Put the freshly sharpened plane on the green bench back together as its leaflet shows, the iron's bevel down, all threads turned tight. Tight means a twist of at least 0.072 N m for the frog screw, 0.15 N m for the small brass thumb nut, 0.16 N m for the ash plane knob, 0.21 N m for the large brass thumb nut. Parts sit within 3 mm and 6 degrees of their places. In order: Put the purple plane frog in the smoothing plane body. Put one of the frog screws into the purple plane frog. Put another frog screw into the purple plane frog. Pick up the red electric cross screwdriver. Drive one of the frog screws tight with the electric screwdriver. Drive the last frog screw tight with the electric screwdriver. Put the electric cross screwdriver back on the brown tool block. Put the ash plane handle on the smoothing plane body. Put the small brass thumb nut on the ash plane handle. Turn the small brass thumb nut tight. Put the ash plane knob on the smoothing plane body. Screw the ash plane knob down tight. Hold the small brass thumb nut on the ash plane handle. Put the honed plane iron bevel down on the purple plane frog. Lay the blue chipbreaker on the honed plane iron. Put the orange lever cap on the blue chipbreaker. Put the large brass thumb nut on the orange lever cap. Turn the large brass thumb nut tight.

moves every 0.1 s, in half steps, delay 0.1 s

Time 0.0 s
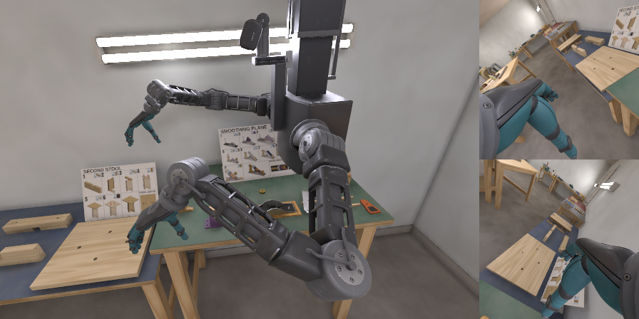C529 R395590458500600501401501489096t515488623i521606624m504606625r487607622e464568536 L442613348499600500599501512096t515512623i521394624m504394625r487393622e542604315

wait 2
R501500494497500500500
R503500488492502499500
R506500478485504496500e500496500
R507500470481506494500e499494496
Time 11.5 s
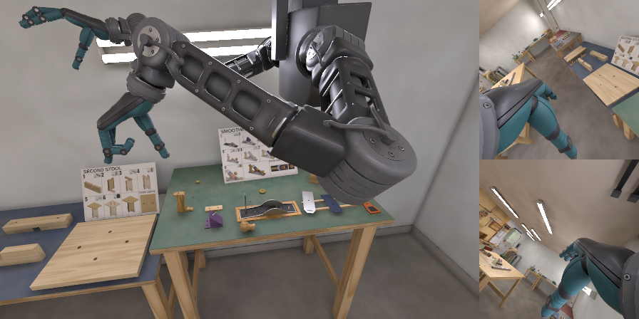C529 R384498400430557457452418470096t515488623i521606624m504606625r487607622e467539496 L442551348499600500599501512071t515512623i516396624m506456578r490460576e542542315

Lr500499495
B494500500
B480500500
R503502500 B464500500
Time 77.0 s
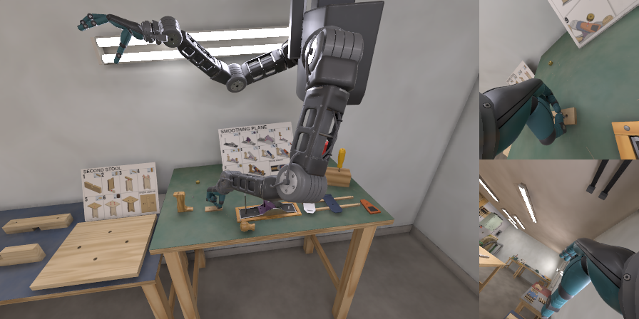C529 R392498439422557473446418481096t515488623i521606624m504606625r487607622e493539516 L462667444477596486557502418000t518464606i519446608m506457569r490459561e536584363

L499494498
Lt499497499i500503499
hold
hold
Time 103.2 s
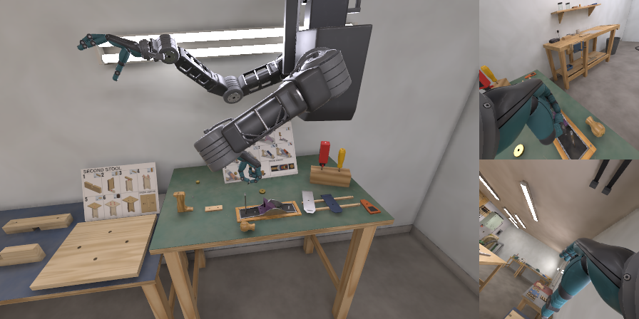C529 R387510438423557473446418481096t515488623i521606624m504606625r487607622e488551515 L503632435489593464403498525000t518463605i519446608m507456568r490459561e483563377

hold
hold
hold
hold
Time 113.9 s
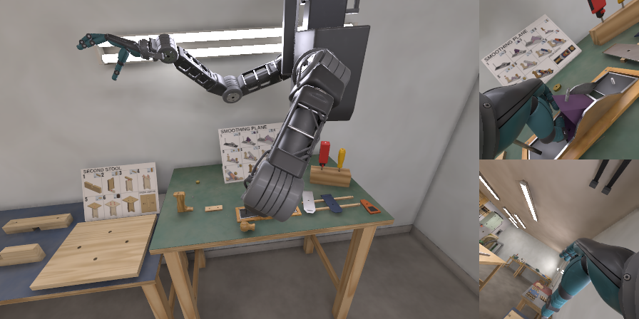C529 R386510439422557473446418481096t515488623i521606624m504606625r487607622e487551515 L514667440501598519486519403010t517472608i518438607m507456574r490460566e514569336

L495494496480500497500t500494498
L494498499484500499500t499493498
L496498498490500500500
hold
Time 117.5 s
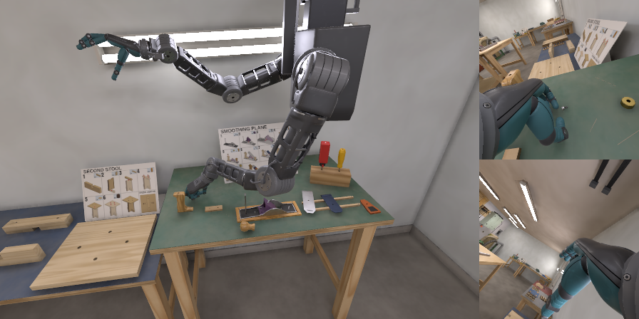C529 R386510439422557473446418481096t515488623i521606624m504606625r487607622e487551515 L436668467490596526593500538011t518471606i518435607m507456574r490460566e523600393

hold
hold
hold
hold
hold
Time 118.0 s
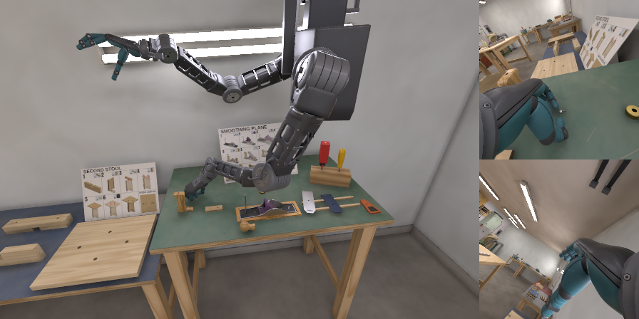C529 R386510439423557473446418481096t515488623i521606624m504606625r487607622e487551515 L435669467489596525591500542011t518471606i518435607m507456574r490460566e521599397

L488508497501514504500
L476514495502524506500
L477516492501520504500
L490514500501512502500
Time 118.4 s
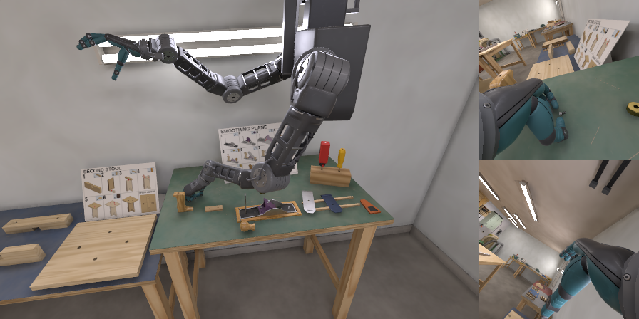C529 R386510439422557473446418481096t515488623i521606624m504606625r487607622e487551515 L432671466489596526595502532011t518471606i518435607m507456574r490460566e520599396

L498516501
L502512499
Lt500500501
L500508497
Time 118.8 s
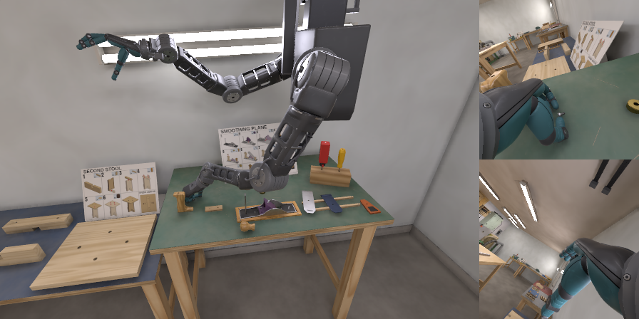C529 R386510439422557473446418481096t515488623i521606624m504606625r487607622e487551515 L431672467490596527596502529010t518471605i518435607m507456574r490460566e519598395

Lt499501502i499500501
hold
Li499499501
hold
Lt499501502
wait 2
L502504499t500496501i501505500
L503498500
Lt500495500i501505500
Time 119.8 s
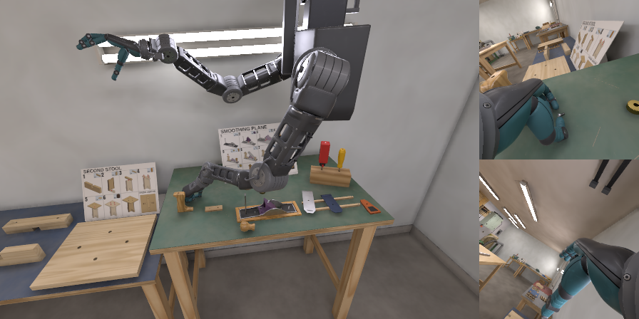C529 R386510439422557473446418481096t515488623i521606624m504606625r487607622e487551515 L431672467490596527596502529008t518470607i518438608m507456574r490460566e519598395

Li500505500
Li500505500
Lt500503500i500505500
Lt500504500i501505500
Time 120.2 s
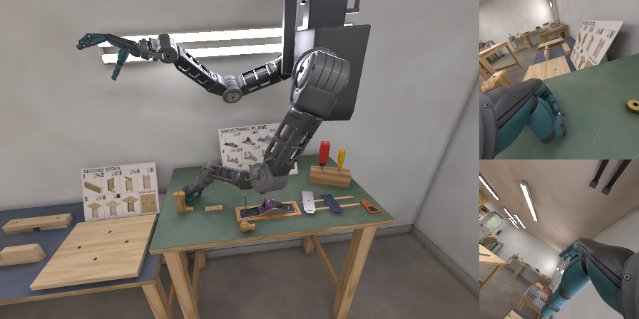C529 R386510439422557473446418481096t515488623i521606624m504606625r487607622e487551515 L431672467490596527596502529001t517466606i518444608m507456574r490460566e519599395

Lt500501500i500501500
Lt500496499i500501499m500500499r500500498
Lt500496500i500503500m499500500r499500500
Lt500499500i500501500r500500501
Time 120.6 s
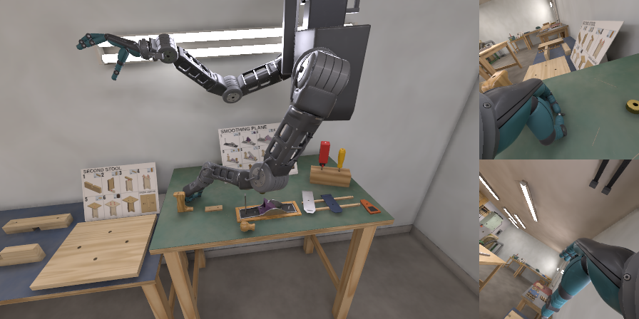C529 R386510439422557473446418481096t515488623i521606624m504606625r487607622e487551515 L431672467490596527596502529000t517466606i519446608m507456573r490460565e519599395

Lt500499499i500502498r500500499
Lm500500497r500500497
Lt501497499i501503499
Lm500500497r500500497
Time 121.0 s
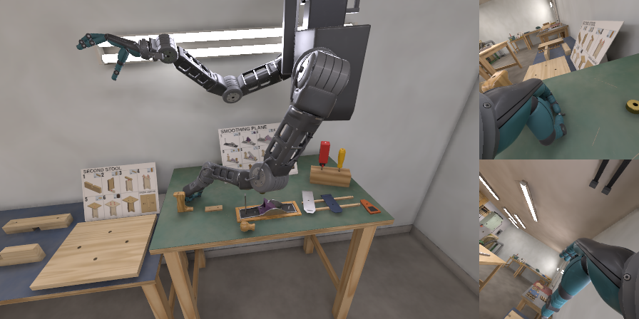C529 R386510439423557473446418481096t515488623i521606624m504606625r487607622e487551515 L431672467490596527596502529000t517466606i519447607m506456572r490460564e519599395

Lt500498499m500500497r500499498
hold
L500496500
L502490499
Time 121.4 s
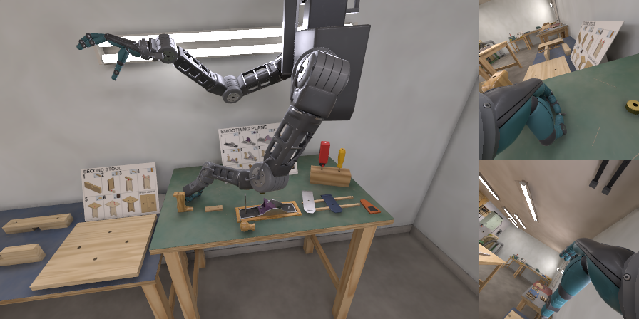C529 R386510439422557473446418481096t515488623i521606624m504606625r487607622e487551515 L431672467490596527596502529000t518466606i520447608m506456569r490459561e519599395

L500484500
L500484500
L500486500
hold
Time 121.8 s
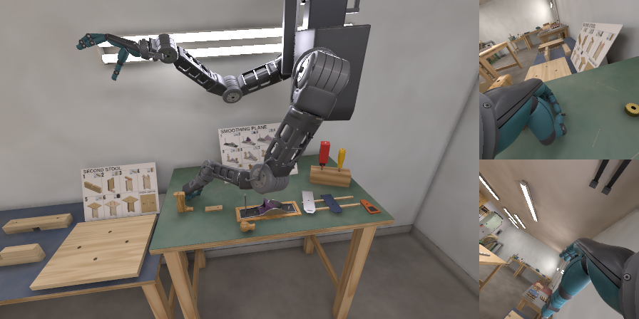C529 R386510439423557473446418481096t515488623i521606624m504606625r487607622e487551515 L431669467490596527596502529000t518466606i520447609m506456568r490459561e519599394

L500498500
hold
hold
hold
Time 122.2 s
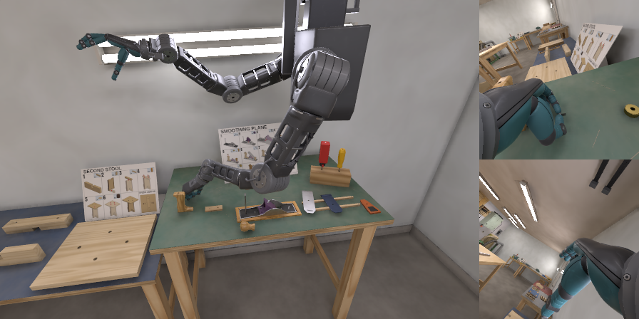C529 R386510439422557473446418481096t515488623i521606624m504606625r487607622e487551515 L431668467490596527596502529000t518466606i520447609m506456568r490459561e520599394

L500468500
L500436500
L498416501e495498474
L500418500
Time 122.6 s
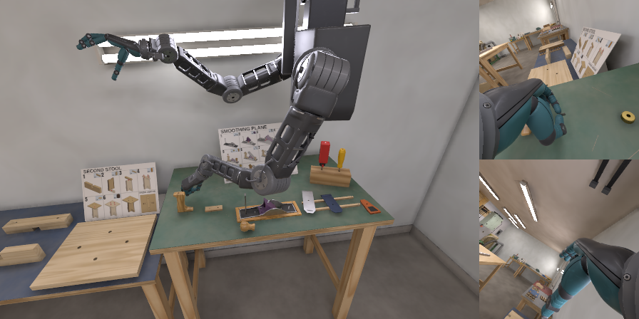C529 R386510439423557473446418481096t515488623i521606624m504606625r487607622e487551515 L431660467490596527596502529000t518465606i520447609m506456568r490459561e520599392

L500416503
L500424500
L500450500
hold
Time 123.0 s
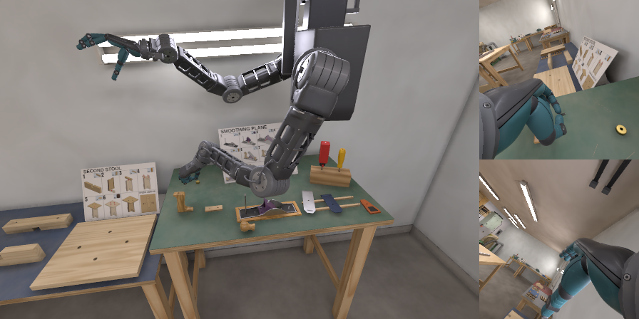C529 R386510439423557473446418481096t515488623i521606624m504606625r487607622e487551515 L431644467490596527596502529000t518465606i520447609m506456568r490459561e519598389

hold
hold
Li500504497r500500499
hold
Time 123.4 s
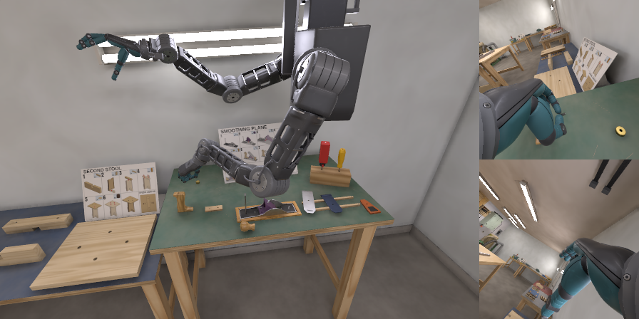C529 R386510439422557473446418481096t515488623i521606624m504606625r487607622e487551515 L431643467490596527596502529000t518465606i519447609m506456568r490459561e518598388

B491499500
B476495500
B460491500
B453490500
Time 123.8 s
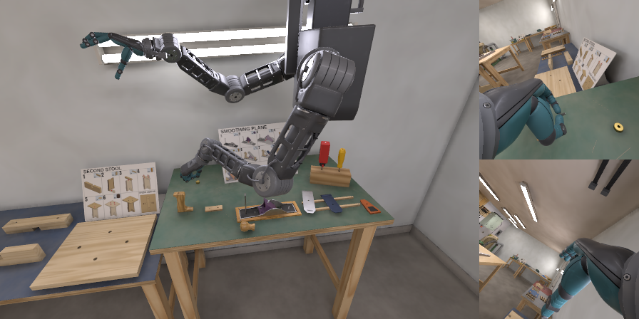C529 R391510439422557473446418481096t515488623i521606624m504606625r487607622e491551515 L436643467490596527596502529000t518466606i519447608m506456568r490459560e522598389

B457492500
B471494500
B488497500
hold
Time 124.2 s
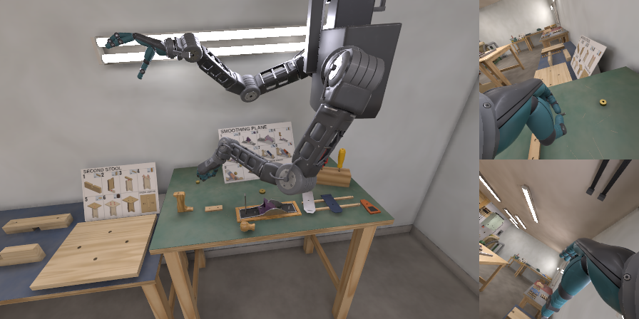C529 R408511441423557473446418481096t515488623i521606624m504606625r487607622e508551517 L453644469490596527596502529000t518466606i519447608m506456568r490459560e539598390

hold
hold
hold
hold
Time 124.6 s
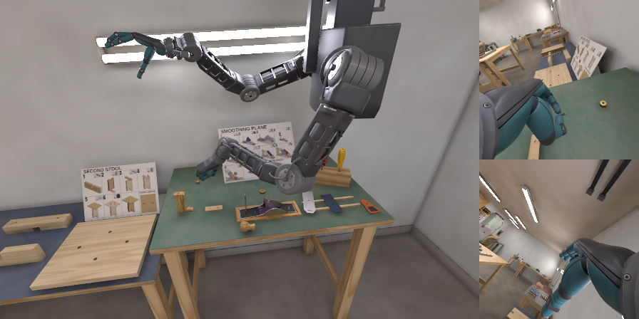C529 R407510441423557473446418481096t515488623i521606624m504606625r487607622e508551517 L452643469490596527596502529000t518466606i519447608m506456568r490459560e539598391

L506512488483510500500
L512524476468520501500
L514532469458526501500
L513532468458526501500
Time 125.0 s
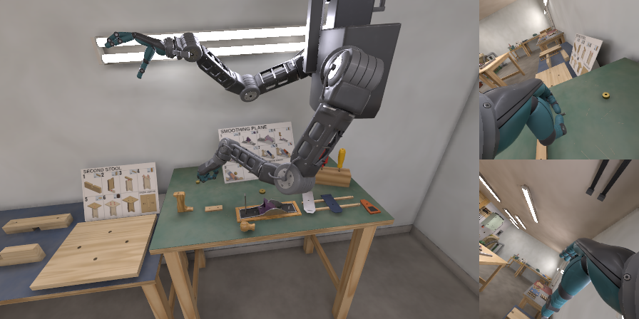C529 R407510441422557473446418481096t515488623i521606624m504606625r487607622e508551517 L454647465491599514598506521000t518466606i519447608m506456568r490459560e538598390

L514532472458528501500
L516532471460526500500
L516532471460526500500
L516532471460526500500
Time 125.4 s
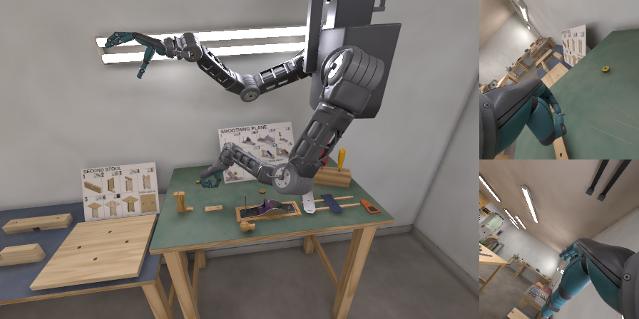C529 R407510441422557473446418481096t515488623i521606624m504606625r487607622e508551517 L456653458490599487600510500000t518466606i519447608m506456568r490459560e536597387

L517534470458526501500e487492490
L517534470458526501500
L516536468458526501500
L517536470460526500500
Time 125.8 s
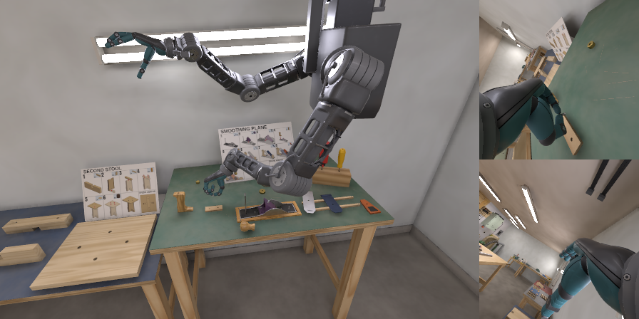C529 R407510441422557473446418481096t515488623i521606624m504606625r487607622e508551517 L459659451484591461597508479000t518466606i519447608m506456568r490459560e534595385

L517534470463526500500
L515528474466522501500
L508520481476514501500
L505510494487508500500
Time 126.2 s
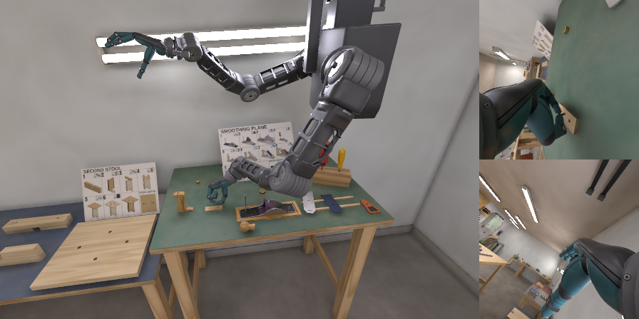C529 R407510441423557473446418481096t515488623i521606624m504606625r487607622e508551517 L462665445476578443593501462000t518466606i519447608m506456568r490459560e534595385

L500504497
hold
hold
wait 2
L504500492506502501500
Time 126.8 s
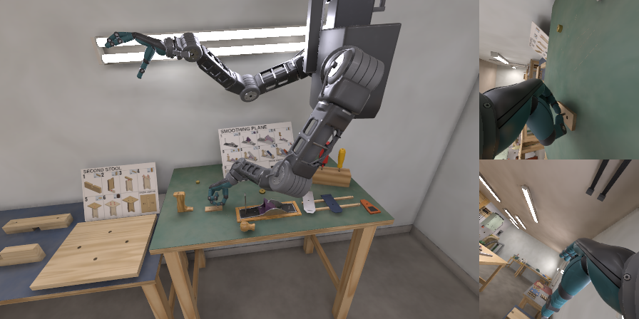C529 R407510441422557473446418481096t515488623i521606624m504606625r487607622e508551517 L462666444475576441592500460000t518466606i519447608m506456568r490459560e534595385

L505500484510504503500
L505502484508504501500
hold
L500502503
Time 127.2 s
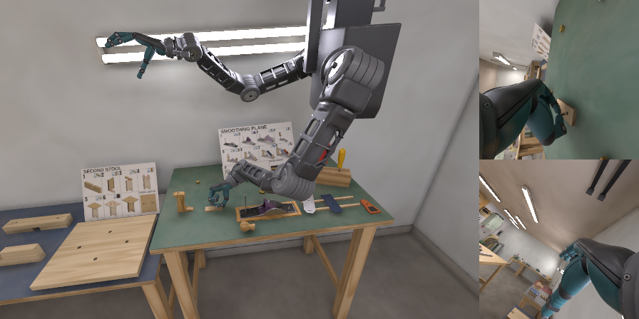C529 R407510441423557473446418481096t515488623i521606624m504606625r487607622e508551517 L463666442473579445591502458000t518466606i519447608m506456568r490459560e535595380

L500504500
L500506500
hold
L502504503
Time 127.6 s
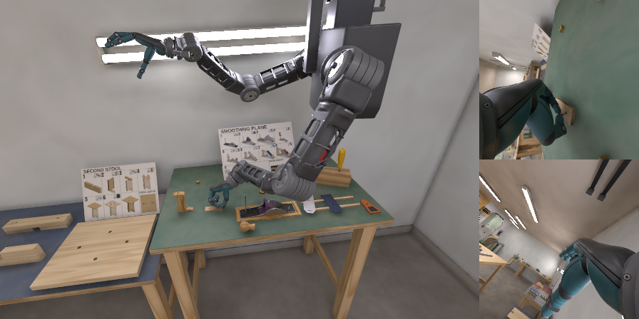C529 R407510441423557473446418481096t515488623i521606624m504606625r487607622e508551517 L463667442473579445591502458000t518466606i519447608m506456568r490459560e535595380

hold
hold
hold
hold
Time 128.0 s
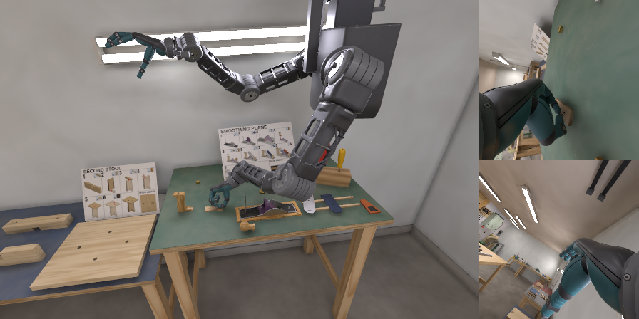C529 R407510441423557473446418481096t515488623i521606624m504606625r487607622e508551517 L463668443473579445591502458000t518466606i519447608m506456568r490459560e535595380

L498502501
L500502503
hold
L500502500
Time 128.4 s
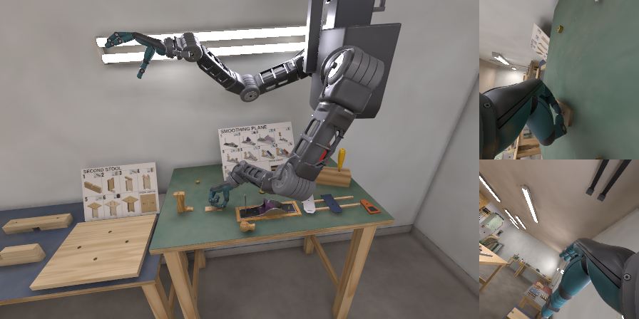C529 R407510441423557473446418481096t515488623i521606624m504606625r487607622e508551517 L463668443473579445591502458000t518466606i519447608m506456568r490459560e535595381

L500504500
L501504502
hold
hold
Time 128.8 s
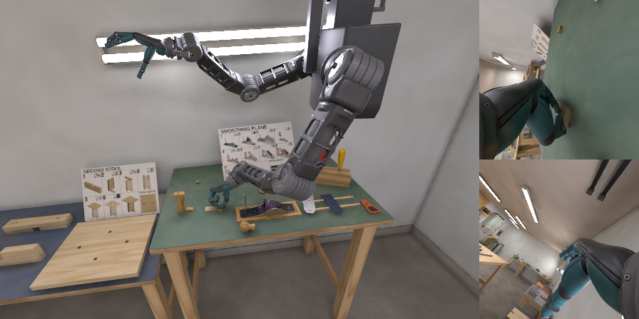C529 R407510441422557473446418481096t515488623i521606624m504606625r487607622e508551517 L463668443473579445591502458000t517466606i519447608m506456568r490459560e535595381

hold
Lt500499500i500502499
Lt501500500i500501500
Lt500502500i500498500
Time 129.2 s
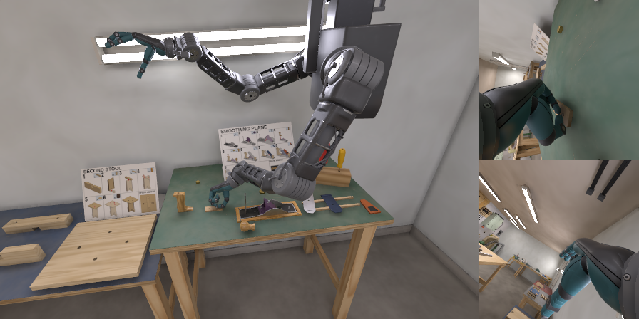C529 R407510441422557473446418481096t515488623i521606624m504606625r487607622e508551517 L463668443473579445591502458000t517466607i519447608m506456568r490459560e535595381

Lt500505501i499495500
Lt500507501i499490500m500500502r500500501
Lt500502500i499492500r500501503
Lt500499499m500500502r500501504
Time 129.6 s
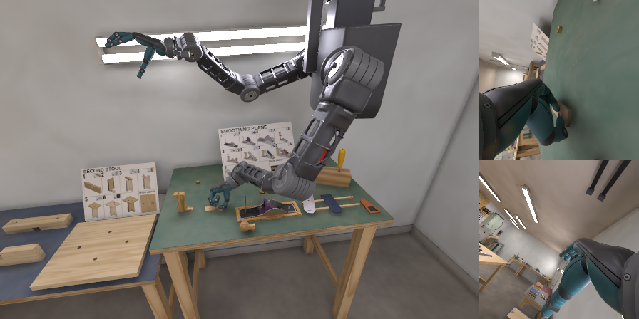C529 R407510441423557473446418481096t515488623i521606624m504606625r487607622e508551517 L463668443473579445591502458009t517471607i518439608m506456569r490459561e535595381

Lm500500502r500501504
Lm500500502
L502500499t500499500m500500502
L503498498m500500502
Lm500500502
